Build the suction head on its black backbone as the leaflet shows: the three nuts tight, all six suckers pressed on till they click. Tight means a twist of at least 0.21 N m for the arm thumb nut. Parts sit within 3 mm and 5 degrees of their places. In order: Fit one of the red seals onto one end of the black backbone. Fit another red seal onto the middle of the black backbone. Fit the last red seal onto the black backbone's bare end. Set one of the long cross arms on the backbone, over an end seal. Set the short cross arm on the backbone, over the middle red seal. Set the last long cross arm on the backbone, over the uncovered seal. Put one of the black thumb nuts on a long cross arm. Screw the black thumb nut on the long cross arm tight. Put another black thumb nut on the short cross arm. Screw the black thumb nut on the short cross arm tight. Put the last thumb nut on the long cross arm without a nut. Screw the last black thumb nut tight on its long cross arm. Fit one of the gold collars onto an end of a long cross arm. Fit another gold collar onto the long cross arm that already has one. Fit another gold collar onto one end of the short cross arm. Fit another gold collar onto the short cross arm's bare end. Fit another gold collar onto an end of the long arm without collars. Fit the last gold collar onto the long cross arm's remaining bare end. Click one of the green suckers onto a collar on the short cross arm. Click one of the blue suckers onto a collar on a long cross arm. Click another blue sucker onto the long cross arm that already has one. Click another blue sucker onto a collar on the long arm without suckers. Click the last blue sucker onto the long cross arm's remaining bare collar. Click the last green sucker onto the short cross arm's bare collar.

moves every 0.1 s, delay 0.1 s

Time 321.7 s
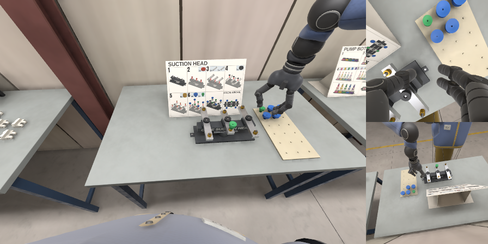C548 R606606373499600499583501445043t500466676i515532678m485532678e671492291

R553518528501501498500
R548526525
R541533521
R526534514
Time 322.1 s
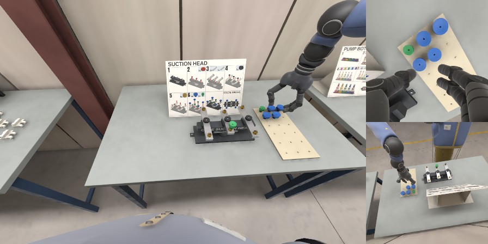C548 R626617384499600499583500444043t500466676i515532678m485532678e674499292

R513530507e503515507
R503517502
hold
R498499499
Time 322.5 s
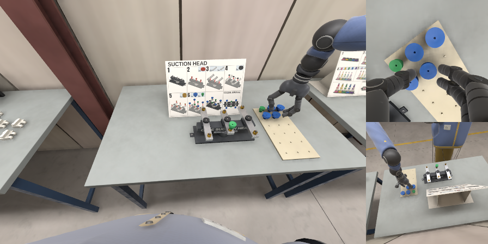C548 R630625386500600499583500444043t500466676i515532678m485532678e674503294

hold
R499500499
R499504499
R499507499
